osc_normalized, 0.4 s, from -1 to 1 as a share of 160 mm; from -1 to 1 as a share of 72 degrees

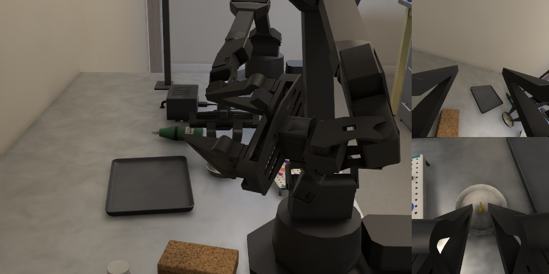R 197 180 19, -2 65 -76, 100 3 1, 23. L 229 544 261, 88 -47 -7, -39 -80 46, 66. Camera 213 1078 479, 2 -91 -41, -100 -3 0

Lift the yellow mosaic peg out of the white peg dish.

[-0.001, 0.003, -0.027, 0.000, 0.000, 0.000, 0.32, 0.000, 0.000, 0.000, 0.000, 0.000, 0.000, -1.00]
